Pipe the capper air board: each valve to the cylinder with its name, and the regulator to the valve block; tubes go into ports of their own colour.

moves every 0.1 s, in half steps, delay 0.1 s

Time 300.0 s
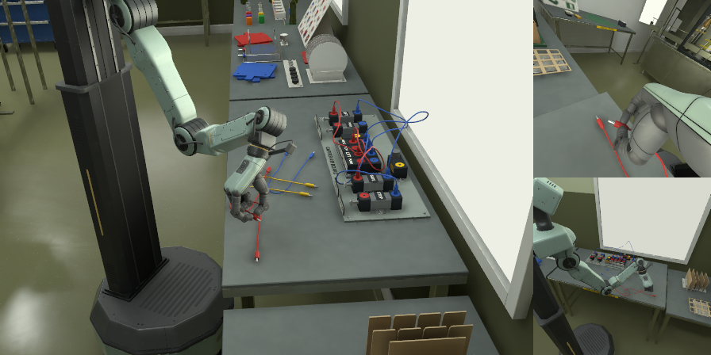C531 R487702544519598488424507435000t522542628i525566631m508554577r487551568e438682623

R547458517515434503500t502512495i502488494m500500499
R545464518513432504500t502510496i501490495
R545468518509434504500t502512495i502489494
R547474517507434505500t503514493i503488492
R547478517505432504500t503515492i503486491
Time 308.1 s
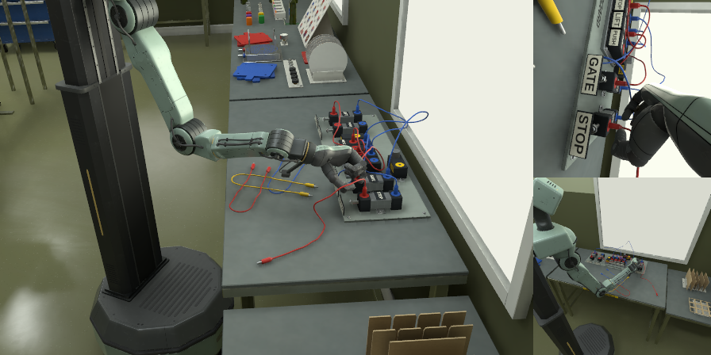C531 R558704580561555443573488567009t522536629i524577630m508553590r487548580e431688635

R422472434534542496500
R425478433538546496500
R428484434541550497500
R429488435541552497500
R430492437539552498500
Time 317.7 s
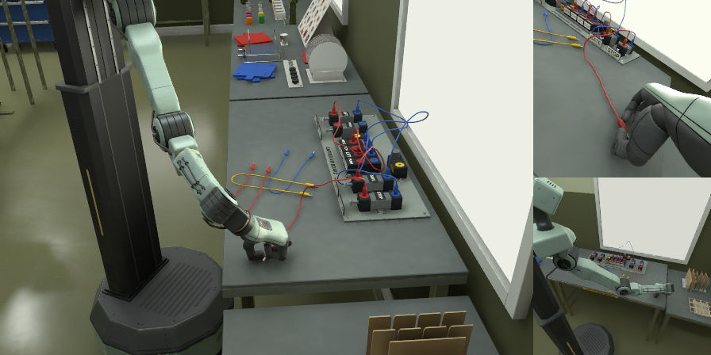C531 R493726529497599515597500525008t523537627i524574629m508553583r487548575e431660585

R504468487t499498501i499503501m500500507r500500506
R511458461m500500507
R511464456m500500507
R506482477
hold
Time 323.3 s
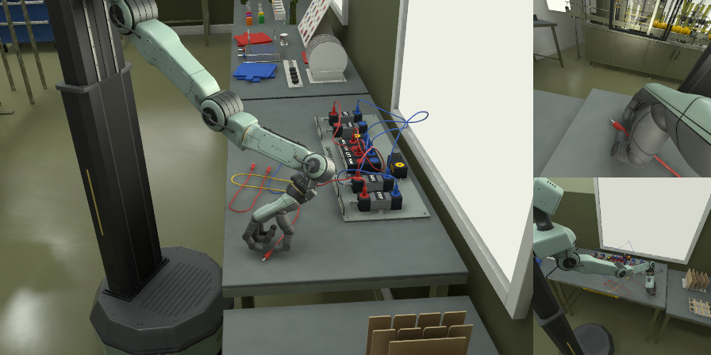C531 R494724530494591460401500515013t522533629i523579630m508552590r487548580e463654605

R500518496
hold
R498504501
Rt500501501i500499501
Rt500504501i501496501
hold
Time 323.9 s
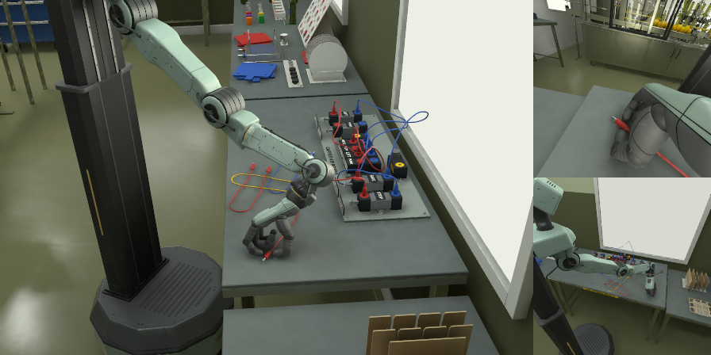C531 R493727529494591460401500515012t523534628i523579630m508552590r487548580e465650603

Ri500495500
Rt499502500i500495500
Ri500495500
Rt499502500i500495500
Rt499502500i500495500
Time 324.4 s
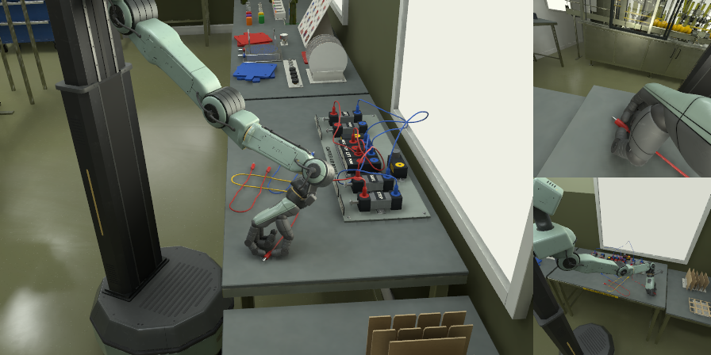C531 R493727529494591460401500515003t523539628i524570631m508552590r487548580e465650603

Rt499503500i500495500
Rt499500500i500499499
Rt500502499i501498498m500500498r500500498
Rt500504498i501496497m500500496r500500496
R500502500
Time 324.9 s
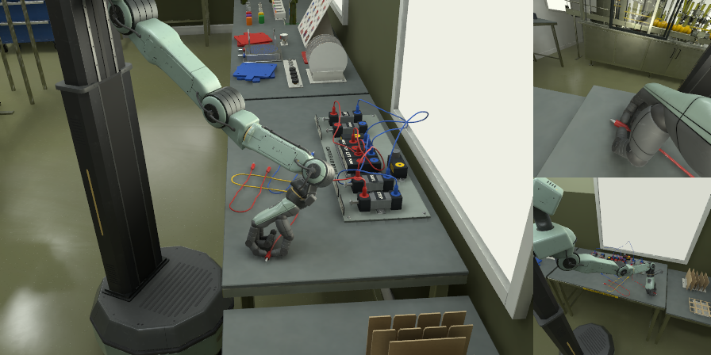C531 R493727529494591460401500515001t523540627i525568630m508552588r487548578e465650603

R499496503t500505499i500495498m500500496r500500496
R500486504m500500496r500500497
R501476511t501503500i501497500m500500496r500500497
R502472517t501501500i500498500m500500496r500501497
R503472523m500500497r500501497
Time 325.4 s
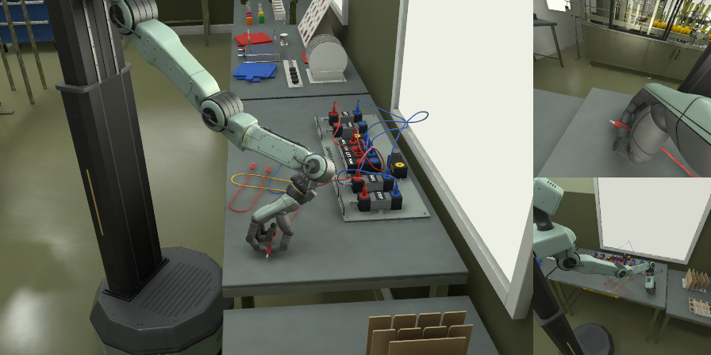C531 R494724531494591460401500515000t522541628i525567631m508552582r487549573e463654605

R504474525t500503499i500497498m500501498r500501498
R502486517t501504499m500501498r500501498
Ri501496498m500501498r500501498
Ri501497498m500501498r500501498
Rt500501499i500498499m500500499r500501499
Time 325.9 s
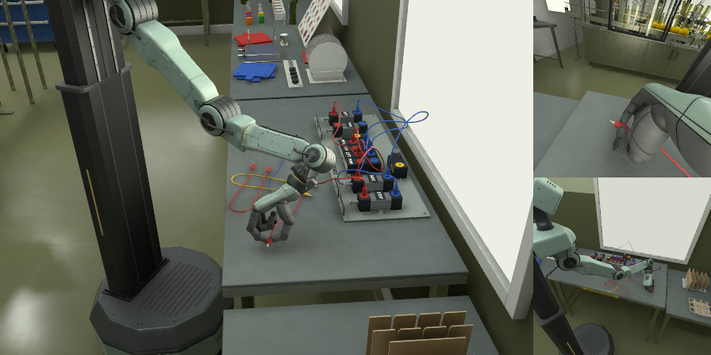C531 R494720535494591460401500515000t522541628i525567631m508554578r487550569e461659609

Rt501501499m500499501r500500501
Rm500499502r500499502
R512494505499500498500t501504498i501496498
R532482515495500496500t501507497i501494497
R554472526495490491500m500501498r500501498
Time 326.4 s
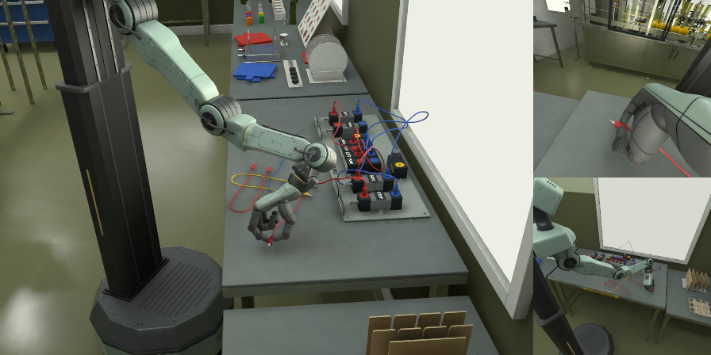C531 R496719535495591459401501515000t523541628i525567630m508553579r487550570e462659609

R567466535503472487500t501507498i501493497
R571462538507458487500t501507498m500501498
R572460540510446488500r500501499
R573462541511438490500t502509497i502492496m500500499
R570466541510432493500t502510496i502490495
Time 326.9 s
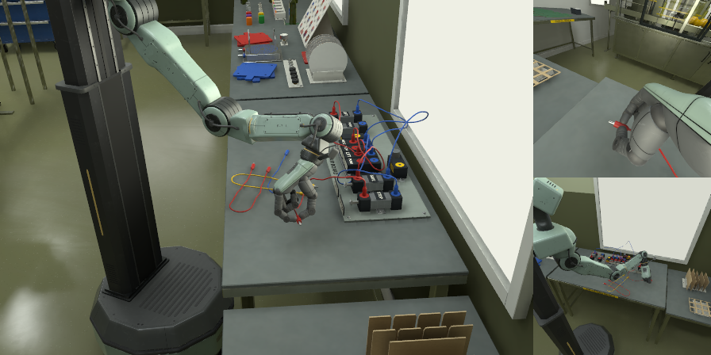C531 R516708546518592466403512480000t523542628i525566631m508554577r487552568e462664618

R565470539507432496500t502512494i502489493
R560474539504432498500t502513493i502487492
R557478541502432499500t502512494i503489493m500500499r500500499
R551482543499432503500t502513494i503487493
R548484545496432505500t502515493i501486491
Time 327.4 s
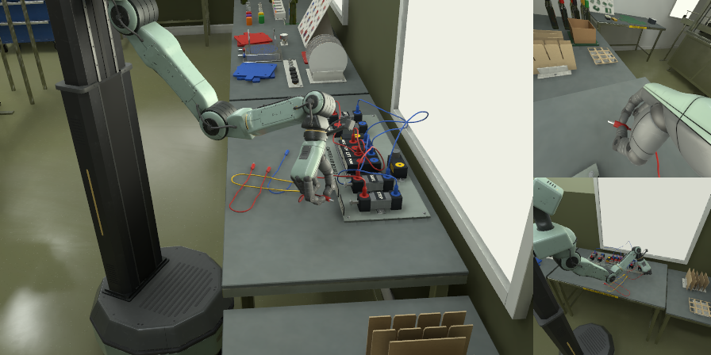C531 R534701558535593489435516425000t523542628i528566631m508554576r487552567e459671626

R546488546494432505500t503516492i498485490
R544490547492432506500t505518490i496485490
R542492548488432506500t505517491i501484490
R541494549486434507500
R540496552482434509500
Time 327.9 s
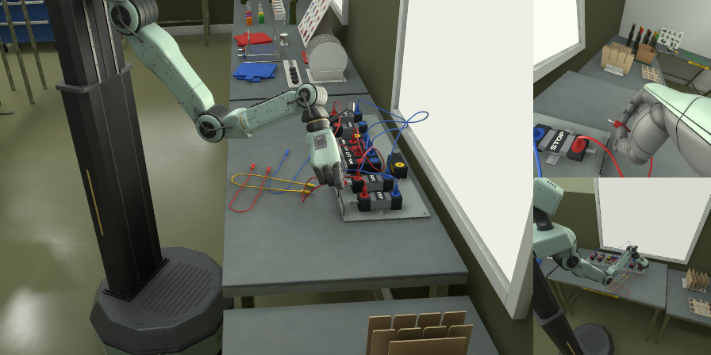C531 R546698572530595503494505400000t522542629i525566631m508554575r487552567e454676632

R538496552479434508500
R536500553479436508500
R534498554477438507500
R533500555472438507500
R534500559471438508500
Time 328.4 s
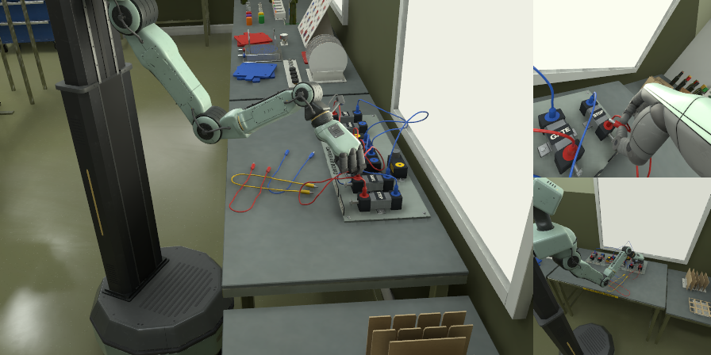C531 R556697586520598497553487416000t522542629i525566631m508554575r487552567e451679637

R534500561468440507500
R532500562467442506500
R529500566465442507500
R528498569464442505500
R524498573462444504500
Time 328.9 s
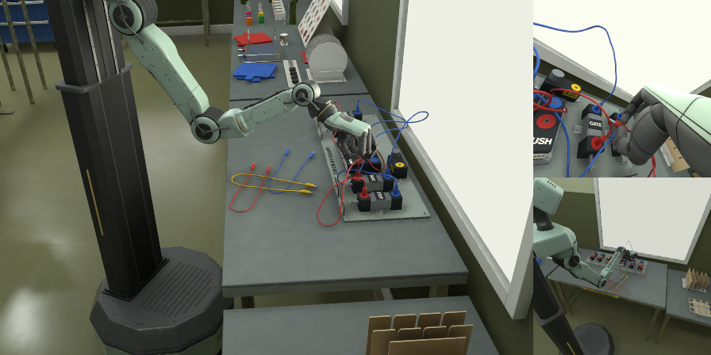C531 R565696603520595476590473466000t523542629i525566631m508554575r487552567e448682643

R522498579461446502500
R518498583458446501500
R513500588456446502500
R506498596458448501500
R501498603457450499500
